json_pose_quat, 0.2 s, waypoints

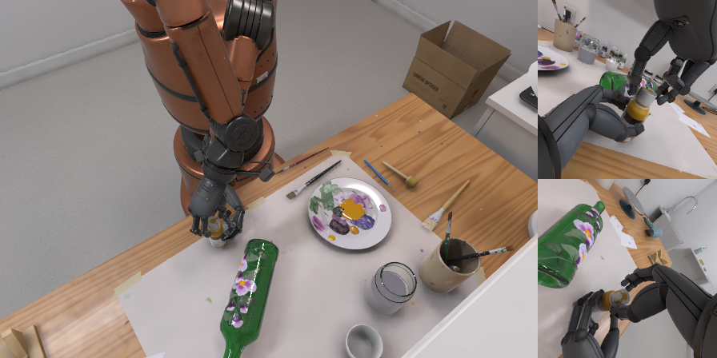R 495 -274 848, 0 -1 -100, 34 -94 1, 35, tips 12 15 104, 20 63 105, 6 63 105, -8 35 52. L 492 -271 798, 45 -85 -26, -89 -46 0, 28, tips 13 -19 104, 20 -60 105, 6 -60 105, -8 -36 47. Camera 841 -376 1490, -47 33 -82, 57 82 0
{"right": {"position": [0.495, -0.274, 0.848], "rotation": [0.003, 0.985, 0.172, 0.000], "gripper": 0.035, "thumb": [0.012, 0.015, 0.104], "index": [0.020, 0.063, 0.105], "middle": [0.006, 0.063, 0.105], "ring": [-0.008, 0.035, 0.052]}, "left": {"position": [0.492, -0.271, 0.798], "rotation": [0.314, 0.679, -0.411, 0.521], "gripper": 0.028, "thumb": [0.013, -0.019, 0.104], "index": [0.020, -0.060, 0.105], "middle": [0.006, -0.060, 0.105], "ring": [-0.008, -0.036, 0.047]}}

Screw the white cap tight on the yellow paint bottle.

{"right": {"position": [0.494, -0.274, 0.847], "rotation": [-0.001, 0.934, 0.357, 0.000], "gripper": 0.036, "thumb": [0.013, 0.015, 0.104], "index": [0.020, 0.064, 0.105], "middle": [0.006, 0.064, 0.105], "ring": [-0.008, 0.034, 0.055]}, "left": {"position": [0.492, -0.271, 0.797], "rotation": [0.313, 0.680, -0.411, 0.520], "gripper": 0.013, "thumb": [0.013, -0.035, 0.100], "index": [0.019, -0.051, 0.103], "middle": [0.005, -0.051, 0.102]}}
